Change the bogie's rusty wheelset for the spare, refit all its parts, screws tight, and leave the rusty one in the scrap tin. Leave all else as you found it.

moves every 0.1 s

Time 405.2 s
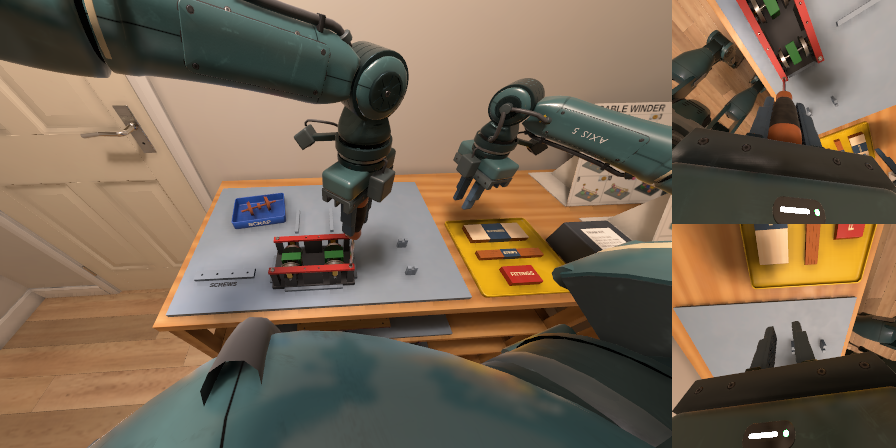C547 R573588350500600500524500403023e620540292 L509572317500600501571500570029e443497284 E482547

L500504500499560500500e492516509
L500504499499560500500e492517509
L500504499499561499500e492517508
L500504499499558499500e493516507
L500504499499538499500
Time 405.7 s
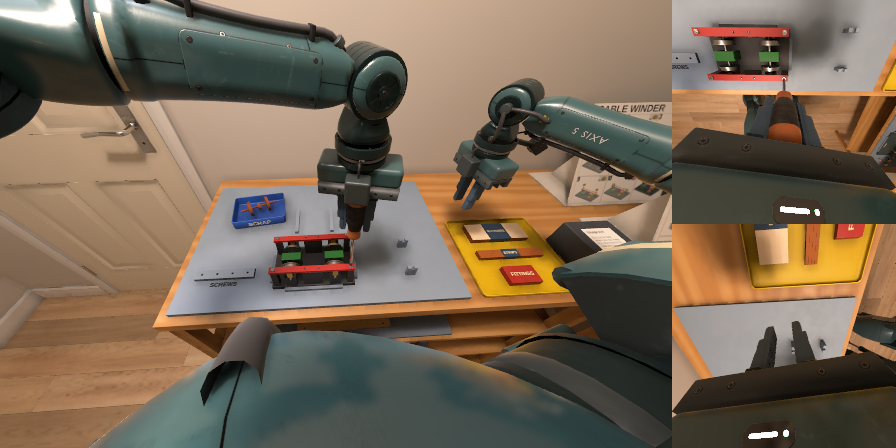C547 R573588350500600500524500403023e620540292 L508572317500600501598500478029e440505288 E482547

L500504499499517500500
hold
hold
R492498499499499502527 L501504499500498500500
R482495497497499504500 L501503500500492499500
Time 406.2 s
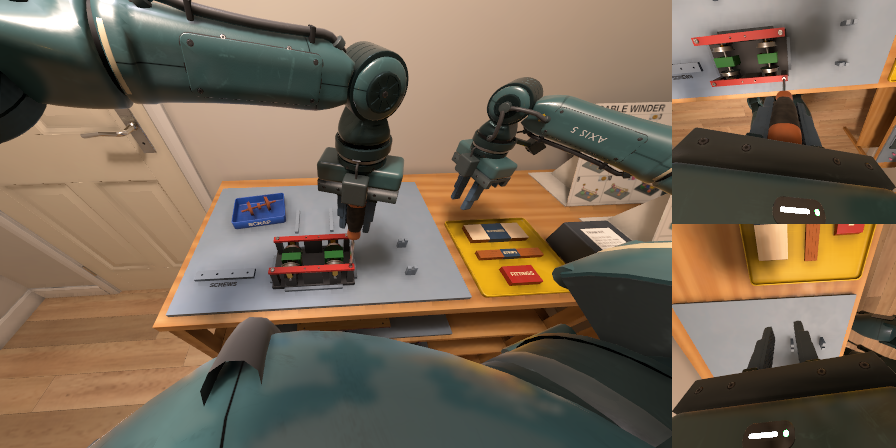C547 R571587349498600499525499403032e620540292 L509572317499600501597501477029e439505288 E482547

R469491494495498507500 L500497500499493499500
R457488493493497509500 L497491501499497498500
R450485491492497511500 L486488502501495493500
R448483490492497512500e484499522 L473491505503490487500
R447483490492497511500 L466494507504488484500e442500486
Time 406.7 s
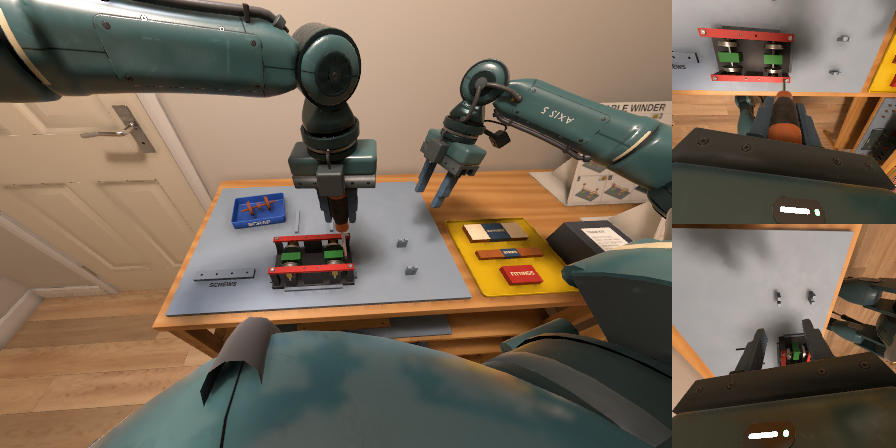C547 R546579344480597485531491405050e613541302 L501568318513599504599487491029e428504286 E482547

R447484490493498511500 L465495507503488484500e442504482
R448484490493498512500 L465495507502488483500e443510479
R449483490492497512500 L464495506501488483500
R448483491493497512500 L464494506501488483500
R448484490493497512500 L464494507500488482500
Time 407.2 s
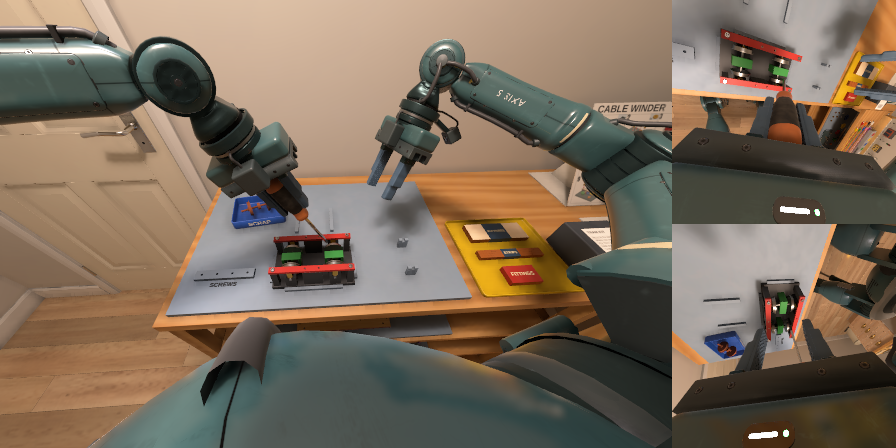C547 R518570339462588470538486409050e601542314 L481564322543589514589456512029e398510274 E482547

R449483490493498513500 L465494507499489482500
R449483491493498513500 L466494507499490483500
R449483491493498512500 L473496505499493487500
R449483490493498512500 L482497503499495491500
R451483491494498513500 L492498502
